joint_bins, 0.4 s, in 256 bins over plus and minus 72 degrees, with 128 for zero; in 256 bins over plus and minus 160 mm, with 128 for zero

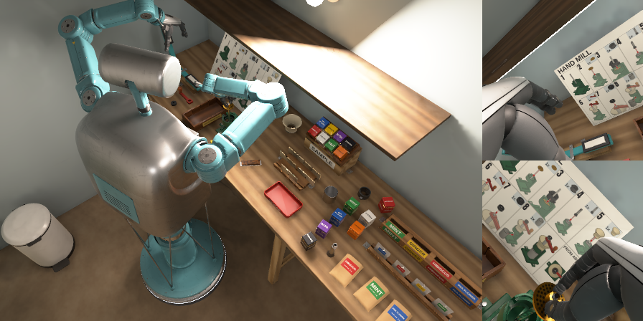R joints 106 12 -106 107 56 -82 109, 487 -1 996, 3 4 -100, 99 -13 3, 3, tips 15 33 124, 16 57 125, 7 45 63. L joints 131 58 -98 111 85 -81 53, 494 263 1201, 0 0 -100, -100 0 0, 96, tips 15 12 123, 21 -106 124, 4 -106 125. Torso joints 321. Base. Camera -390 -663 2069, 49 33 -81, 56 -83 -1

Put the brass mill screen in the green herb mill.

118 140 124 137 106 144 144 0 128 128 128 128 128 128 128 128 128 128 128 128 128 128 128 128 255 128 128 128 128 128 128 128 128 128 128 128 128 128
